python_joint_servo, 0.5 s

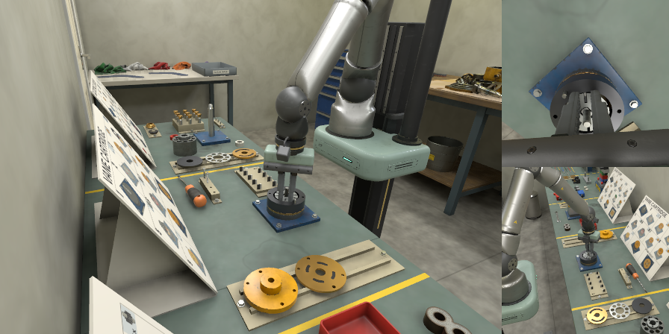R joints -52 35 -27 114 26 36 135, 442 236 65, 0 0 -100, 80 -60 0, 13. Torso joints 516. Base. Camera 816 794 447, -40 -81 -42, -90 44 2
arm.servo_j([-0.906, 0.614, -0.463, 1.990, 0.447, 0.635, 2.361])
arm.gripper.move(0.013)
torso.move(0.516)
base.move(0.000, 0.000, 0.000)

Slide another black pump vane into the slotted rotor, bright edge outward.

arm.servo_j([-0.924, 0.584, -0.485, 1.986, 0.426, 0.669, 2.379])
